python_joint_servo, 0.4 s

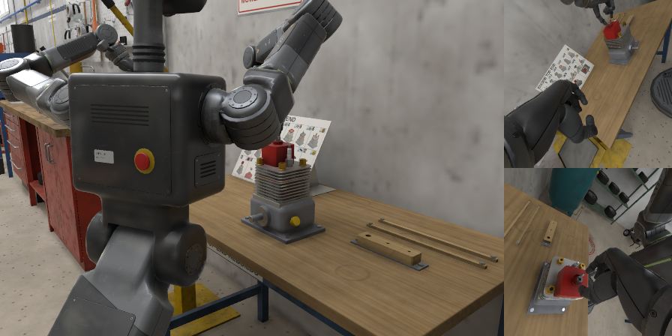R joints 133 9 -127 84 -40 108 11, 410 -114 1047, 0 -1 -100, -73 -68 1, 16, tips 15 26 124, 15 71 126, 6 44 74, -10 40 66, -21 39 59. L joints 139 76 -110 96 125 -83 -36, 412 363 1113, 0 0 -100, -50 87 1, 12, tips 17 -28 106, 17 -67 108, 6 -43 74, -10 -40 66, -21 -39 59. Torso joints 253. Base. Camera -688 -572 1233, 87 42 -24, 43 -90 -1
right.servo_j([2.323, 0.165, -2.208, 1.468, -0.692, 1.889, 0.198])
right.gripper.move(0.016)
right.move_thumb(0.015, 0.026, 0.124)
right.move_index(0.015, 0.071, 0.126)
right.move_middle(0.006, 0.044, 0.074)
right.move_ring(-0.010, 0.040, 0.066)
right.move_little(-0.021, 0.039, 0.059)
left.servo_j([2.422, 1.332, -1.918, 1.680, 2.188, -1.445, -0.634])
left.gripper.move(0.012)
left.move_thumb(0.017, -0.028, 0.106)
left.move_index(0.017, -0.067, 0.108)
left.move_middle(0.006, -0.043, 0.074)
left.move_ring(-0.010, -0.040, 0.066)
left.move_little(-0.021, -0.039, 0.059)
torso.move(0.253)
base.move(0.000, 0.000, 0.000)

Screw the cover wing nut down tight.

right.servo_j([2.320, 0.165, -2.209, 1.468, -0.692, 1.888, 0.199])
right.gripper.move(0.015)
right.move_index(0.015, 0.068, 0.126)
left.servo_j([2.421, 1.331, -1.919, 1.677, 2.189, -1.445, -0.637])
left.move_index(0.017, -0.066, 0.108)
left.move_middle(0.006, -0.043, 0.073)
left.move_ring(-0.010, -0.041, 0.065)
left.move_little(-0.021, -0.040, 0.059)
